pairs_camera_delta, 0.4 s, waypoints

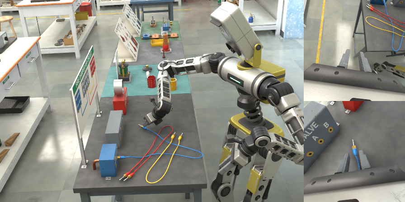R -25 124 2043, -43 45 78, 72 -35 60, 29. L 279 266 1466, -58 65 50, 24 -45 86, 28. Base. Camera 1088, -6 -89 -46

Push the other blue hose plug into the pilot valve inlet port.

R: position x=-5 y=+6 z=+10 rotation rx=+0.0 ry=-0.1 rz=-0.1 | L: position x=+1 y=+1 z=+0 | base forward=+0 left=+0 turn_left=+0.0
